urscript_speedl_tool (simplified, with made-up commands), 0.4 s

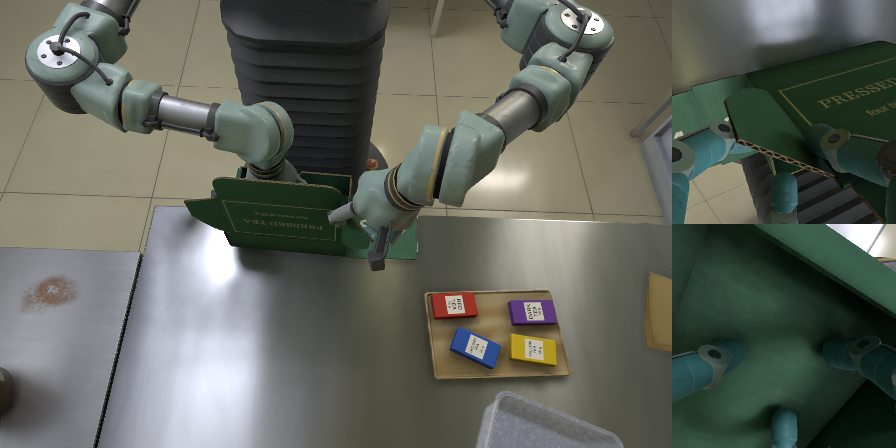R -98 771 419, 0 100 1, 9 -1 100, 56, tips 0 -36 147, 32 18 147, -31 18 147. L 45 625 324, -34 92 20, -91 -27 -32, 32, tips 0 24 146, 21 -12 147, -21 -12 147. Base. Camera 789, 2 89 45, 100 -2 0

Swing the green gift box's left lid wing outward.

right: speedl(in_tool([0.001, 0.000, 0.000, 0.00, 0.00, 0.00]), a=5)
right: rq_move(153)
right: set_thumb([0.000, 0.000, 0.000])
right: set_index([0.000, 0.000, 0.000])
right: set_middle([0.000, 0.000, 0.000])
left: speedl(in_tool([0.002, 0.003, -0.001, 0.04, -0.03, 0.14]), a=5)
left: rq_move(197)
left: set_thumb([0.000, 0.000, 0.003])
left: set_index([0.000, 0.000, 0.000])
left: set_middle([0.000, 0.000, 0.000])
set_base([0.000, 0.000, 0.000])
